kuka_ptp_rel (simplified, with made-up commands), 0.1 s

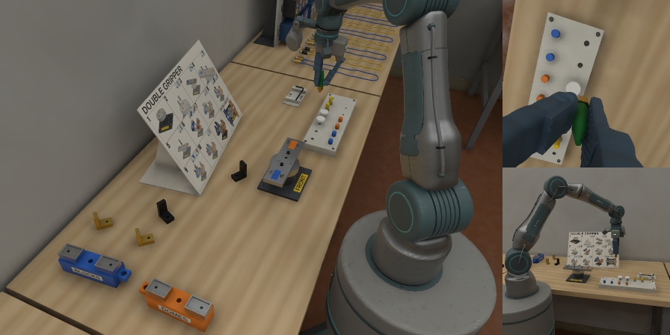R joints 39 27 90 0 63 38, 474 -365 1062, 0 -1 -100, 97 23 0, 10. Torso joints 174. Base. Camera 10 661 1695, 42 -61 -67, -81 -59 3

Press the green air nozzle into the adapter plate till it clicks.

PTP_REL {A1 -1.68, A2 -2.21, A3 3.03, A4 0.00, A5 -0.81, A6 1.68}
GRIP(0.0)
